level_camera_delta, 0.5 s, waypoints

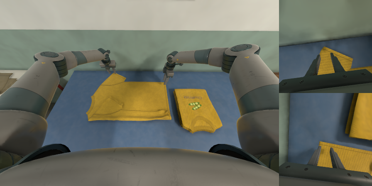R 238 667 574, 0 100 0, 1 0 -100, 39. L -273 667 695, 0 96 27, 100 -1 1, 43. Base. Head 0 56. Camera 720, 0 83 55, 100 0 0

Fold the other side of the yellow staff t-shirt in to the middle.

R503538503500501499500 L505534515501500500500 E501500
